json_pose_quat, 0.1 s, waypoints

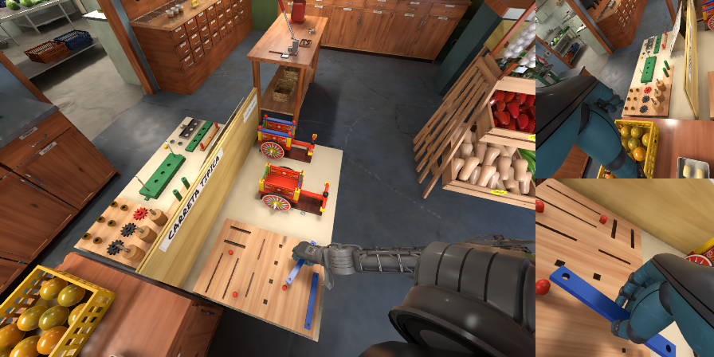R 242 -294 957, -1 0 -100, 99 14 -1, 17, tips 16 29 124, 24 61 125, 6 60 125, -10 42 57. L 420 401 1541, 0 0 -100, -88 47 0, 96, tips 15 12 123, 21 -106 124, 4 -106 125, -13 -107 122. Base. Head -48 55. Camera 209 -54 1806, 39 -43 -81, -74 -67 0
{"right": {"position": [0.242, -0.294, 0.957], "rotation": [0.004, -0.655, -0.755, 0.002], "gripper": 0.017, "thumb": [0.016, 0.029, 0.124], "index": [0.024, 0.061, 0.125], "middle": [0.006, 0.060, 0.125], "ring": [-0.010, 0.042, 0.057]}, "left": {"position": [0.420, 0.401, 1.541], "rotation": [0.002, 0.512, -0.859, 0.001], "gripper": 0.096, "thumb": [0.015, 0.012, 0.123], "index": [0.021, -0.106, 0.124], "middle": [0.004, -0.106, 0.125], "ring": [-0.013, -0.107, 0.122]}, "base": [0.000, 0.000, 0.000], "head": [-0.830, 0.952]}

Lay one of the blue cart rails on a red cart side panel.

{"right": {"position": [0.297, -0.341, 1.003], "rotation": [0.004, -0.737, -0.675, 0.001], "gripper": 0.003, "thumb": [0.017, 0.049, 0.118], "index": [0.022, 0.053, 0.121], "middle": [0.005, 0.049, 0.120], "ring": [-0.010, 0.042, 0.056]}, "left": {"rotation": [0.003, 0.514, -0.858, 0.000]}, "head": [-0.820, 0.955]}
